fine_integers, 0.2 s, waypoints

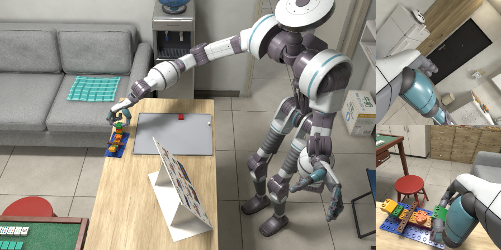R 780 -503 79, 28 34 -90, 76 -65 -1, 14, tips 24 34 133, 26 81 136, 9 56 79. L 542 621 524, 96 21 -16, 22 -98 0, 119, tips 21 14 152, 30 -130 154, 6 -130 154. Base. Camera 1315 1076 1616, -39 -62 -68, -85 53 0
77978,-50260,7923,-26233,-12009,-5957,1394,2409,3378,13331,2580,8058,13561,896,5565,7866,54176,62062,52408,-22743,-2499,-19404,11900,2140,1356,15193,2994,-12962,15359,578,-13013,15448,0,0,0

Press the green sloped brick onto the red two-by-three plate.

77914,-50221,7641,-26243,-12024,-5955,0,2369,3708,13188,2685,7445,13339,898,5571,7863,54185,62075,52408,-22743,-2501,-19404,11900,2136,1348,15195,2995,-12955,15362,578,-13005,15449,-11,1,0
